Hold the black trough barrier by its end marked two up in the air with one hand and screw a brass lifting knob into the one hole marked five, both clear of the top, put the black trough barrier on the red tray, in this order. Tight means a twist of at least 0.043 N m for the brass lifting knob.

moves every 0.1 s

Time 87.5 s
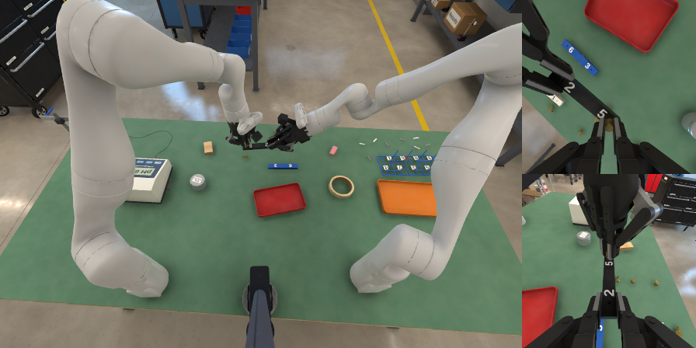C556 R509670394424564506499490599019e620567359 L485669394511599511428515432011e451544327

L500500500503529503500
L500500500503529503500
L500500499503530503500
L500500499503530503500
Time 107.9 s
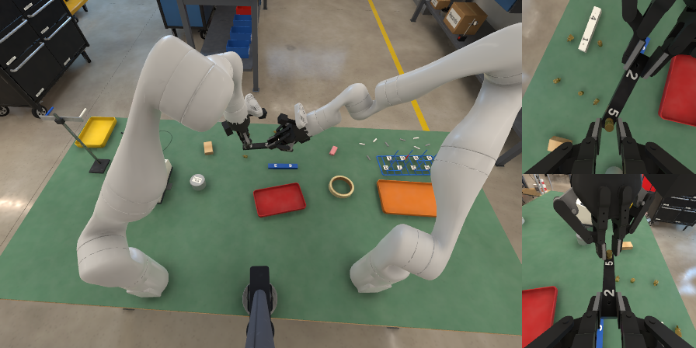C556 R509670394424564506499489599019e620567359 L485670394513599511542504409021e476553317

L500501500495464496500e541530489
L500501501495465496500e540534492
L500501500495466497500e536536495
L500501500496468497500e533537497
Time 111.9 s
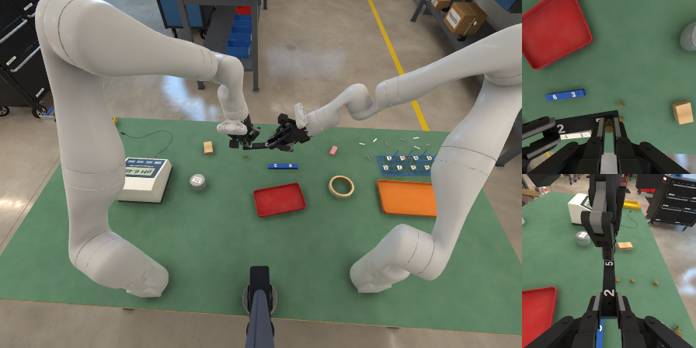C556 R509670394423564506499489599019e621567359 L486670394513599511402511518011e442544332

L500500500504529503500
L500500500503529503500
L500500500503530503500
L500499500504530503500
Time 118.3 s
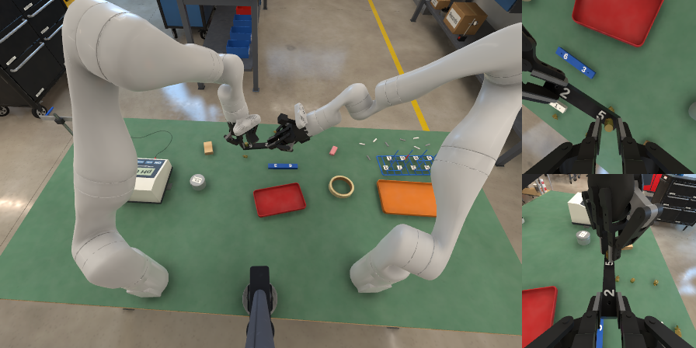C556 R509670394424565506499489599019e620566359 L486670394512599511423516439021e453544326

L500500500496471497500
L499500500496471497500
L501500499496471497500
L500500500496470497500e513503494
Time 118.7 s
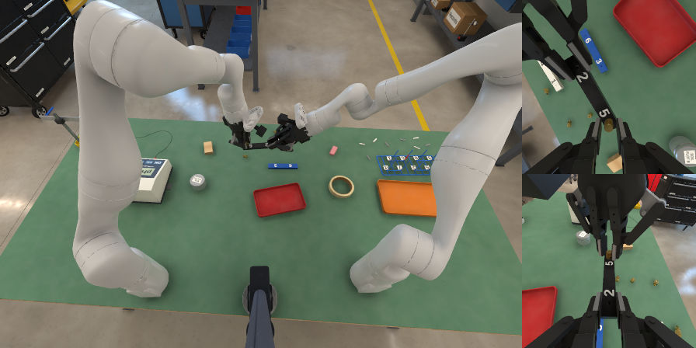C556 R509670394424565506499489599019e620566359 L485670394512599510453515413021e457545324

L500500501496469497500e519505492
L500501500496466496500e528509488
L500501500495463496500e535514486
L500500500495462496500e539519485
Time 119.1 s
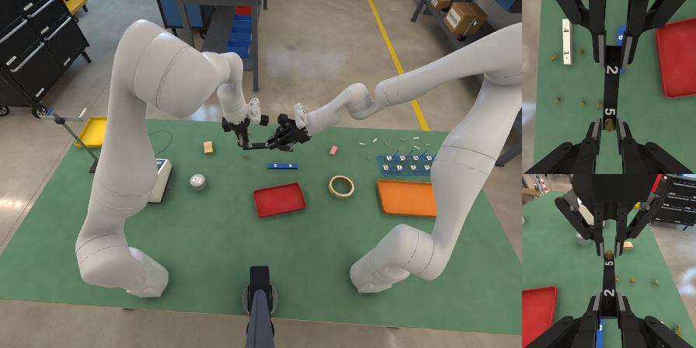C556 R509670394424565506499489599019e620567359 L485670394513599510506510401021e469549320

L500500500495462496500e542524486
L500501499495462496500e542528488
L500501500495464497500e540531491
L500501500495466497500e538535494
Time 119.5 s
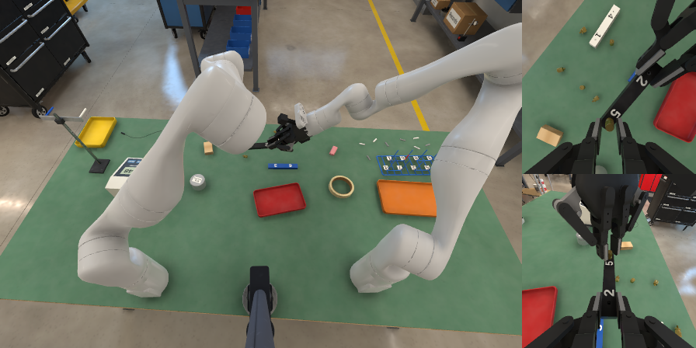C556 R509670394424564506499489599019e620567359 L485669394512599511565500424021e487561314

L500501501496468496500e535537497
L500502500496469496500e531537499
L500502500495470497500e527538502
L499502500496472497500e523538504
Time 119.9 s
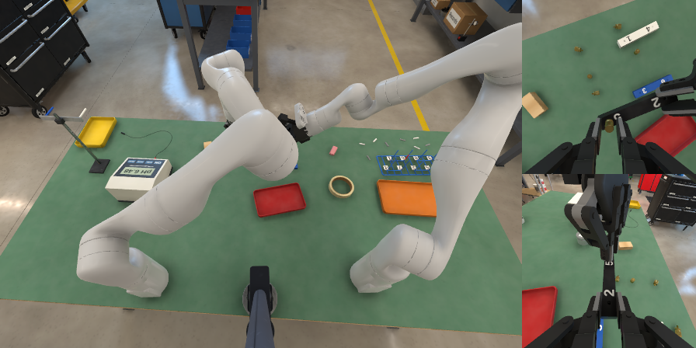C556 R509670394424565506499489599019e620566359 L486669395512599511593493463021e501577312

L499502500497481497500e514526504
hold
hold
hold
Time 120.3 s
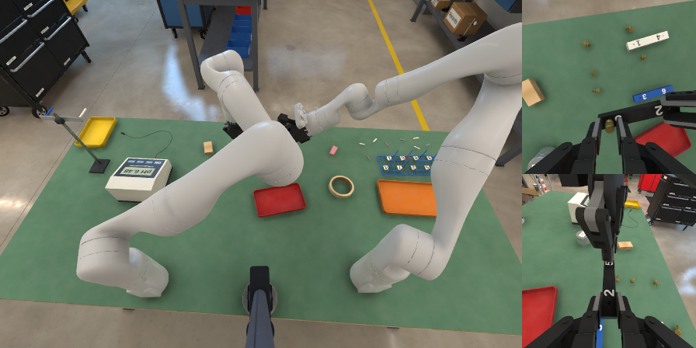C556 R509670394424565506499489599019e620566359 L486670394513599511596490474021e505584313

L500500500500500500479
hold
hold
hold
hold
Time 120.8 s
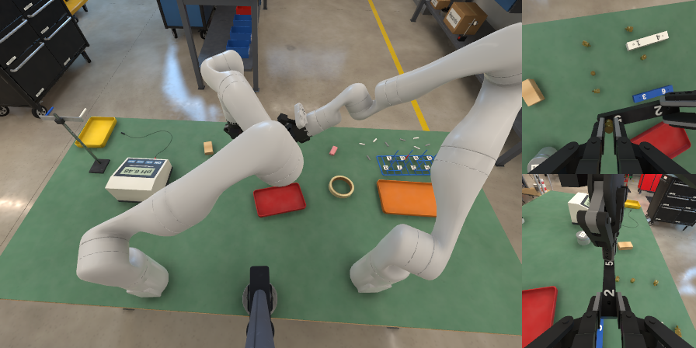C556 R509670394424565506499489599019e620566359 L486670394513599511596490475011e505584313

hold
L499500500500501500500
L499500500501511502500e491484499
L499500500503523503500e479466498
L499500500504530503500e471458500
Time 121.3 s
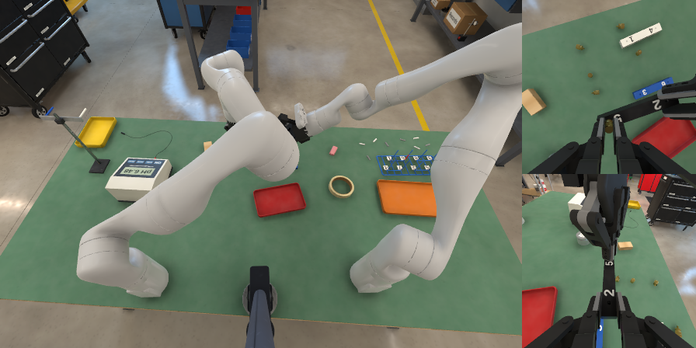C556 R509670394424564506499489599019e620567359 L486670395512599511592492463011e500576313

L499500500504533504500e465456502
L499499500505535504500e460457505
L499499500505536504500e457461508
L499499500505536504500e455466511
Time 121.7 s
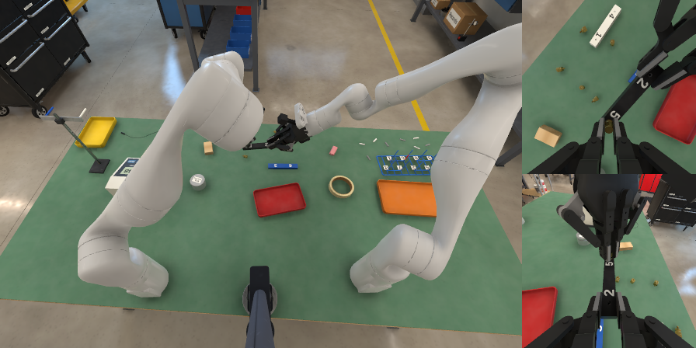C556 R509670394424564506499489599019e620567359 L486670394512599510556502417011e483558315

L499499500505536504500e456471513
L499499500504535503500e458477514
L499499500504534503500e459481516
L499498500504534503500e461485515
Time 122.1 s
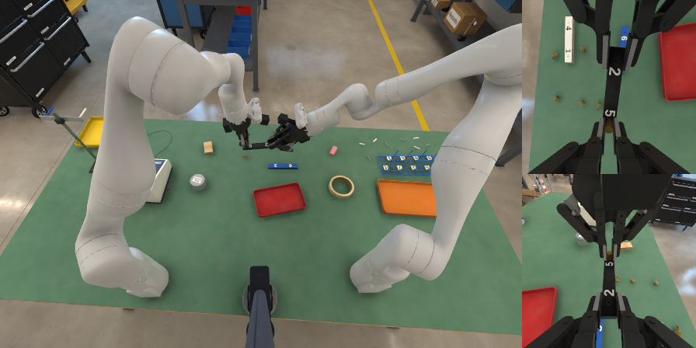C556 R509670394423564506499489599019e621567359 L486670394512599510503510401011e465548321

L499498500504532503500e467489514
L499498500504530503500e477493510
L499499500504530503500
L499499500503529503500
